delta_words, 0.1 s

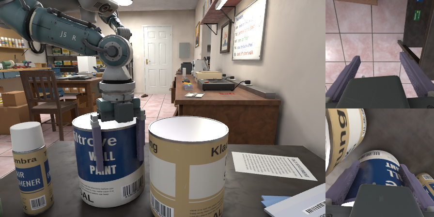R -94 209 402, -2 100 3, -86 -1 -51, 80. L -186 100 998, 0 100 0, 2 0 -100, 80. Camera 1006, 0 23 97, 100 1 0

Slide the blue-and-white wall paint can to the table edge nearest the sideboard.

R left 6 down 1 away 46 tipaway 1 ccw 8 L left 1 away 2 tipaway 0
